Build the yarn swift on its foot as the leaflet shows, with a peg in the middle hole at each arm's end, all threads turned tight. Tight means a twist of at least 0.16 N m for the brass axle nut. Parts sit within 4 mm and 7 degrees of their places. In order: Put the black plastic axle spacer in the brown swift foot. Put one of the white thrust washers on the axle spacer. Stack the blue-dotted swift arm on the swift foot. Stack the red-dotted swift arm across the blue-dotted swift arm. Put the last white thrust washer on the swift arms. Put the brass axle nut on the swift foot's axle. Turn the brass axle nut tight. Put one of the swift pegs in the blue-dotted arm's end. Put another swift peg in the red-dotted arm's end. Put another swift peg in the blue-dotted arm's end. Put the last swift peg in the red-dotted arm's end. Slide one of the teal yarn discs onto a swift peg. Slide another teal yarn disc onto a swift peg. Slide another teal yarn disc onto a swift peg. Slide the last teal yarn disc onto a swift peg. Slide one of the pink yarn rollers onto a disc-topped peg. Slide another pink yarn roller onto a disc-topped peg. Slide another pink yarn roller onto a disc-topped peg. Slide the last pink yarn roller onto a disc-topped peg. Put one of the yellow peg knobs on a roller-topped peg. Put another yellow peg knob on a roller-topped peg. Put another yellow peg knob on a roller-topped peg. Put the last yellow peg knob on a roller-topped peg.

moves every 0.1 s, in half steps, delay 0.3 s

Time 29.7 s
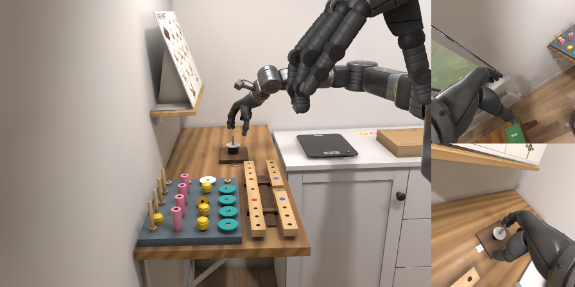C520 R513600556482598494445495584064t515509625i523588626m506588626r490540566l479539560e614557551 L532522339500600500600500493096t515512623i521394624m504394625r487393622l472396602e615505295

R529504423511462491500i500497500m500496500
R527504424511462491500t500501500i500498500m500498500r500501500
R527506424509464489500t500506499i500494499m500496499r500501498l500500498
R529506423511464491500t500501500i500498500m500499500r500501500l501500500
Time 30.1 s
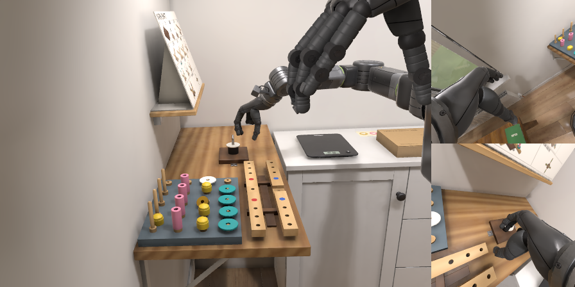C520 R519600540489599499425492566047t515516625i523578626m506579626r490540566l479539560e618557551 L532522339500600500600500493096t515512623i521394624m504394625r487393622l472396602e615505295

R530508422511462491500i500501500
R529510420511462491500r500500501l500500501
R529514417512462490500
R533522412512462490500e479496500
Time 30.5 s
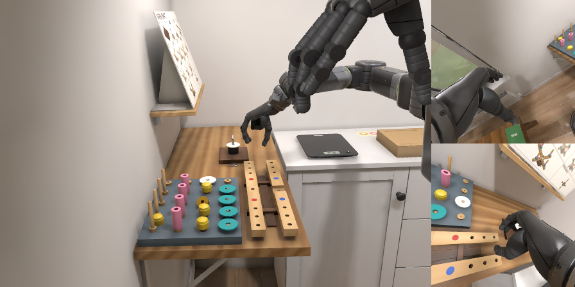C520 R525602525494600505411493545041t515519624i523574625m506575625r490541565l479539559e619557551 L532522339500600500600500493096t515512623i521394624m504394625r487393622l472396602e615505295

R534530411511464491500e472492498
R530542422509468492500e469498495
R522550439508474494500
R513550463503482495500
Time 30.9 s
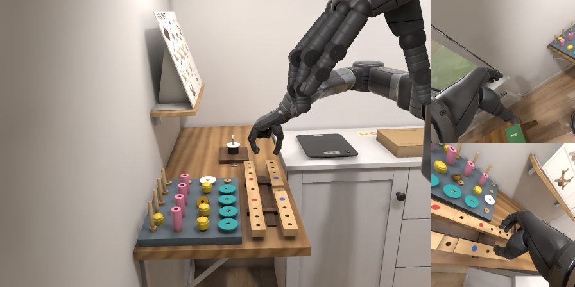C520 R531605511498599512403496523043t515518625i524576626m506576626r490540566l478539560e616557551 L532522338500600500600500493096t515512623i521394624m504394625r487393622l472396602e615505295

R506540482502488496500
R502524496
hold
hold
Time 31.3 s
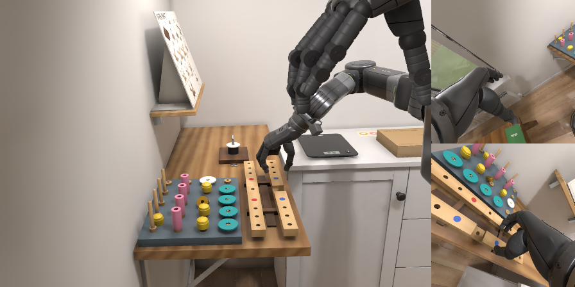C520 R536615498500599517400500504043t515518625i524576626m506576626r490540566l478539560e611558550 L532522338500600500600500493096t515512623i521394624m504394625r487393622l472396602e615506295

hold
R498516501
R498534501
R498542501
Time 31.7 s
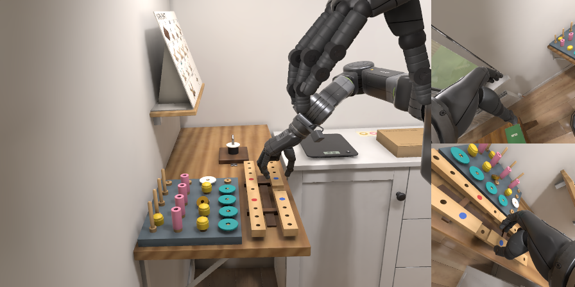C520 R536617498500598517400500502043t515518625i524576626m506576626r490540566l478539560e611558550 L532522338500600500600500493096t515512623i521394624m504394625r487393622l472396602e615506295

R500534500t500504500i500497500m501497500
R499520498t500506500i500495500m501495500
R500510500i500495500m500495500
Rt500505500i500494500m500494500
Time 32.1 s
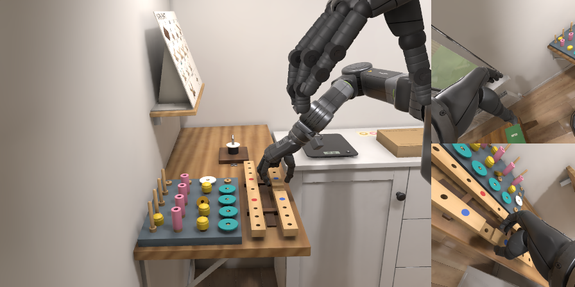C520 R536623498501598517400500502043t515518625i524576626m506576626r490540566l478539560e610560550 L532522338500600500600500493096t515512623i521394624m504394625r487393622l472396602e615506295

R500502500t500500499i500494500m500494500
Rt500499500i500494500m500499500
R500504500t501516496i499493498m499493497r500500499l501500499
Rt503534489i498487496m499487494r500500497l501500497
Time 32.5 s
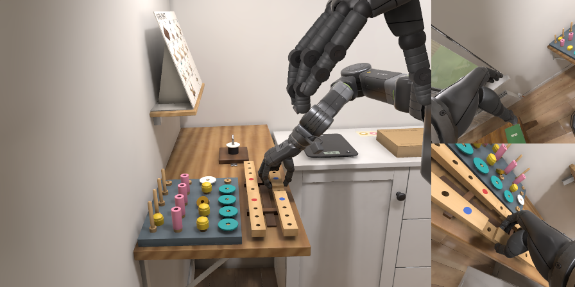C520 R536625498500599517400500502032t515523625i524570626m506570626r490540566l478539560e609561550 L532522338500600500600500493096t515512623i521394624m504394625r487393622l472396602e615506295

Rt505545480i498481492m499481491
Rt505543481r500500497
Ri498479493m499480492r500500497l501500498
Rl501501498
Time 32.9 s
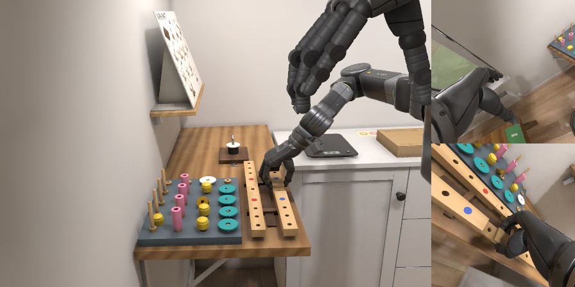C520 R536625498500599517400500502028t515524624i523568625m506568625r490540564l479539558e609561550 L532522338500600500600500493096t515512623i521394624m504394625r487393622l472396602e615506295

R497490500498500501500r500500497l500501498
R498472501493500501500m500480491r500500497l500500498
R497454505490500501500
R495446512490502501500i497478492r500501497l500501498
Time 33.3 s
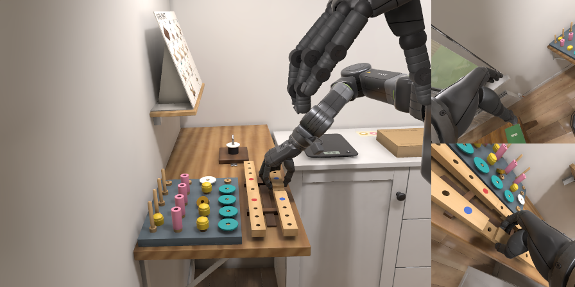C520 R536625498500599517400500502028t515525624i524568625m505568625r490540561l479540555e609561550 L532522338500600500600500493096t515512623i521394624m504394625r487393622l472396602e615506295

R489446533494504500500
R478452566497508500500
R469460597500512500500r500501499l500501499
R464466612500516500500
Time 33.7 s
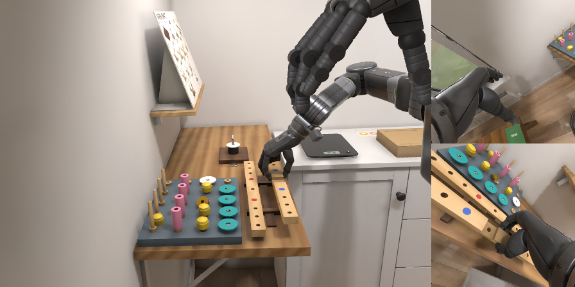C520 R535616501500599511400500503028t515525624i524568625m506568625r490541557l479541552e615559551 L532522338500600500600500493096t515512623i521394624m504394625r487393622l472396602e615506295

R464470618500518500500
R461472617500518500500t506542481r499501499l500500499
R461474617500520500500
R461474617501520502500
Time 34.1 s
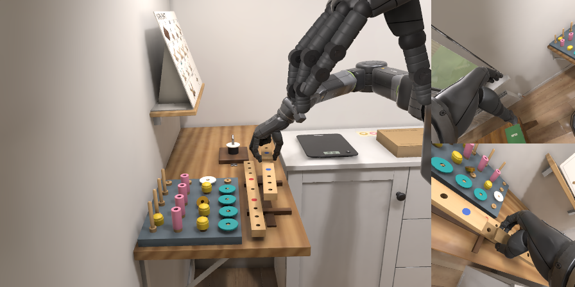C520 R529609521502599511401500513028t515525624i524568625m506568625r490542557l478542551e621558552 L532522339500600500600500493096t515512623i521394624m504394625r487393622l472396602e615506295

R462476616501520502500
R464478618501520502500
R462478616500520500500e470490499
R462480616500518500500e462488496
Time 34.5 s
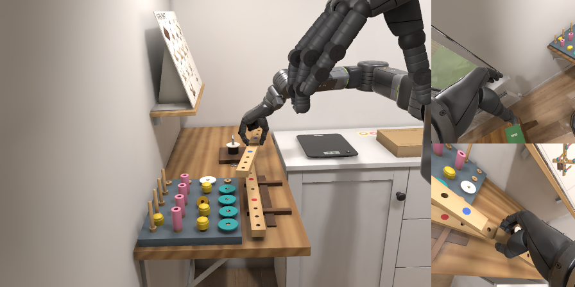C520 R522605542503599511403500524028t515525624i524568625m506568625r490542556l478542551e621558552 L532522339500600500600500493096t515512623i521394624m504394625r487393622l472396602e615506295

R464482612501516502500
R468490601501514502500
R474498580501510502500
R481506555
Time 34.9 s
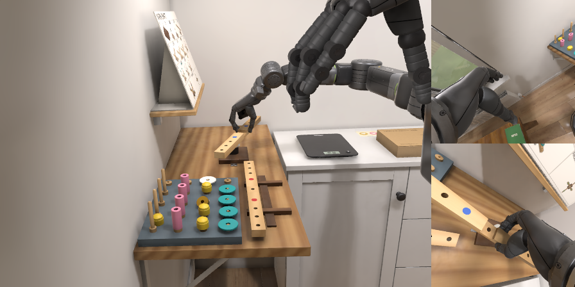C520 R515602565504599510407501537028t515525624i524568625m506568625r490542556l478542551e615556551 L532522339500600500600500493096t515512623i521394624m504394625r487393622l472396602e615506295

R489510530501502502500
hold
hold
hold
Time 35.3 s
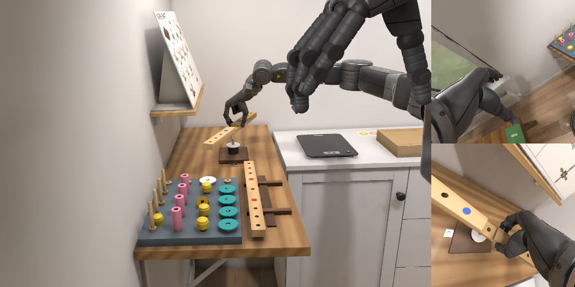C520 R511602580505599510409500542028t515525624i524568625m506568625r490542556l478542551e608556550 L532522339500600500600500493096t515512623i521394624m504394625r487393622l472396602e615506295

hold
hold
hold
hold
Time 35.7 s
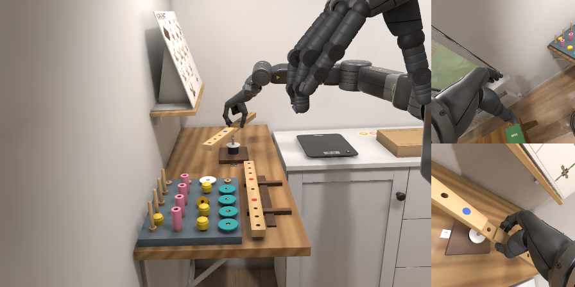C520 R510603581504599510409499542028t515525624i524568625m506568625r490542556l478542551e607556549 L532522339500600500600500493096t515512623i521394624m504394625r487393622l472396602e615506295

R500496494
hold
hold
hold
hold
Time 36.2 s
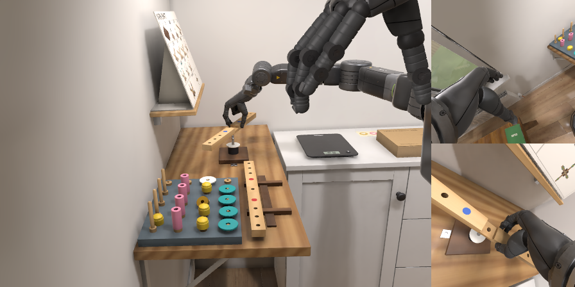C520 R510603581504599510409499542028t515525624i524568625m506568625r490542556l478542551e607556549 L532522339500600500600500493096t515512623i521394624m504394625r487393622l472396602e615506295

R500500500
R498506501
R499510498
R499510498
R500508497
R502508499
